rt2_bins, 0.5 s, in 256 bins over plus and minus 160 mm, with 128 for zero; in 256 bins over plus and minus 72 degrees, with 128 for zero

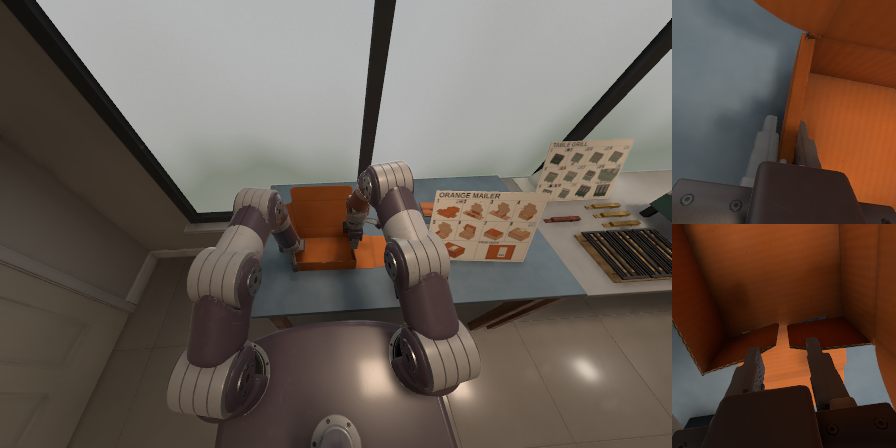R 505 -125 87, 0 0 -100, 100 -7 0, 43. L 528 122 30, 43 5 -90, -4 -100 -7, 15. Base. Camera 14 -7 859, 60 -6 -80, -9 -100 0

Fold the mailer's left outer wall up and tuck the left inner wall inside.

0 128 128 128 128 128 128 135 128 132 128 128 128 128 229 128 128 128
